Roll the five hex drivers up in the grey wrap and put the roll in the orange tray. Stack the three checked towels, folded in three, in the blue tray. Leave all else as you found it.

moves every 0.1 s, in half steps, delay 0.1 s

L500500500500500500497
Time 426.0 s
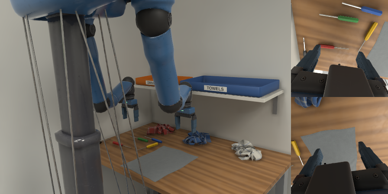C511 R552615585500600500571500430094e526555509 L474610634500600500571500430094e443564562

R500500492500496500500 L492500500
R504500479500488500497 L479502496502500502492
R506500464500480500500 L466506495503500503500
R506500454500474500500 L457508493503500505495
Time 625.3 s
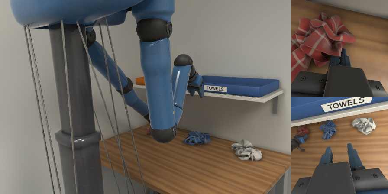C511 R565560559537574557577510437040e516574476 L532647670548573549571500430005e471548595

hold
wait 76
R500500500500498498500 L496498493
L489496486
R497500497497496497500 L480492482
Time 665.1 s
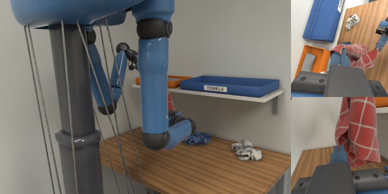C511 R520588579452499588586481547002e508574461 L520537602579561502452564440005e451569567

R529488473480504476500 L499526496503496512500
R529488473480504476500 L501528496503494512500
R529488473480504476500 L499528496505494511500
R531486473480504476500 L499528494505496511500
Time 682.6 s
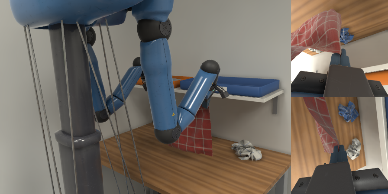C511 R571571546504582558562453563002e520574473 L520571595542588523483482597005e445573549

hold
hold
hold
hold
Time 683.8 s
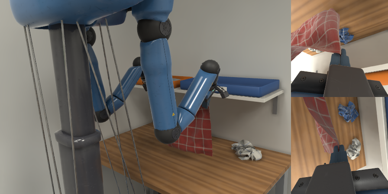C511 R571571546504582558562453563002e520574473 L520571595542588523483482597005e445573549

hold
hold
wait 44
R495506505500502498500 L498506511500502500500
R490512510500504498500 L497512525500506500500
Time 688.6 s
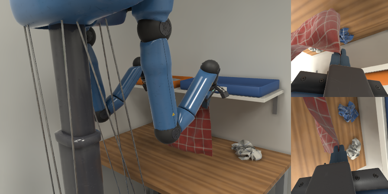C511 R571571546504582558562453562002e520574473 L520571596542588523483482597005e445573549

R485518516500508500500 L494518538500508500500
R482522520500510500500 L493522544500510500500
R480524523500510500500 L494524548500510500500
R480524521500510500500 L494524548500510500500
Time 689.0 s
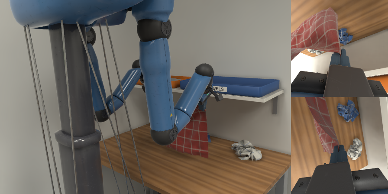C511 R567576550508582557566453559002e516574471 L519576604544588520490483598005e445573551

R480524521502510500500 L494524548502510500500
R480524521502512500500 L494524546502510500500
R480524521500512500500 L492524547500510500500
R482524520500510500500 L492522547500510500500
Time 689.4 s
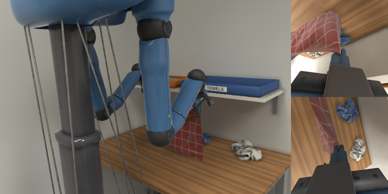C511 R563582555513582556571453552002e513574468 L518582615545588517498482598005e446573554

R485520516500508500500 L494518538500508500500
R488512511500506500500 L498514527500506500500
R495506505 L499506513
hold
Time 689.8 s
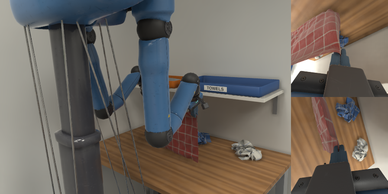C511 R560585558516582555573453549002e511574466 L517586623546588514503483598005e447572558

hold
hold
L500500500
hold
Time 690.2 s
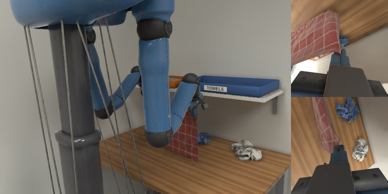C511 R560586558516582555573453549002e511574466 L517586623546588514503482598005e447572558

hold
hold
hold
hold
hold
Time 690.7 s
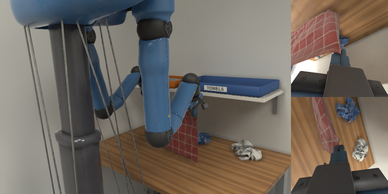C511 R560586558516582555573453549002e511574466 L517586623546588514503483598005e447572558

hold
hold
hold
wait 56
R495510497 L495510497
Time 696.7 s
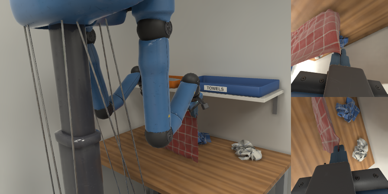C511 R560586558516582555573453549002e511574466 L517586623546588514503483598005e447572558

R490524492500500502500 L490524494
R483536487498500502500 L483534489498500502500
R478542484497500503500 L476542485497500505500
R475546481497500505500 L474546483497500505500
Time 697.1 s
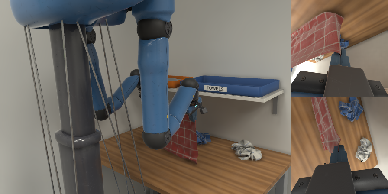C511 R557592556515583555574454549002e509574463 L514592621545588513504483599005e445573556

R473546479497502505500 L471546482497500505500
R471546478497502505500 L469546480497500505500
R468546476497500505500 L467546479497500505500
R466546475497500505500 L464546475497500505500
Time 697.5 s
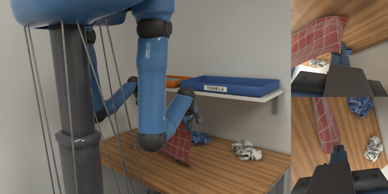C511 R551602552512584552576458550002e505573455 L508602617542590511504486599005e440574549

R463546473497500505500 L462546476497500505500
R461546474497500505500 L461544474497500505500
R461544474497500507500 L461544474497500507500
R461544474497500507500 L461546474495500507500
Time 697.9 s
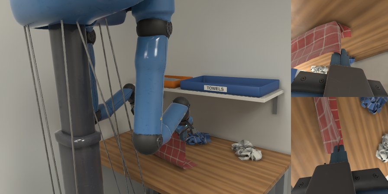C511 R542613546509586550577462551002e501571447 L499613611539592509505489599005e434574542

R461544474495500505500 L461546474495500505500
R461544474495500505500 L461544474497500505500
R461546472497500507500 L461544474497500507500
R461544472497500507500 L459544474497500507500
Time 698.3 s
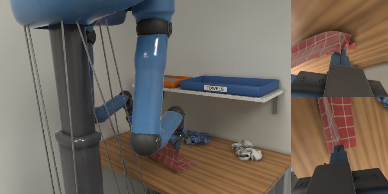C511 R534623540505588548579467552002e500569439 L490623606534594506505492600005e430574534

R459544472495500505500 L459544472497500505500
R459544472495500505500 L461542472495500505500
R461542474497500507500 L461542474495500507500
R463538473497500507500 L462540476497500507500
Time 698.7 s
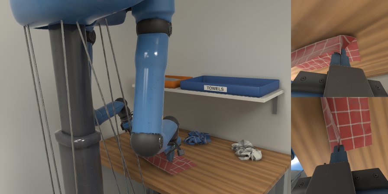C511 R525633534501589546580472553002e501567433 L481633600530595503505495600005e427573528

R464534475495500505500 L464536475497500505500
R464532477495500505500 L464532475497500505500
R466530477497500505500 L467528479497500505500
R468528476497500505500 L469528478497500505500
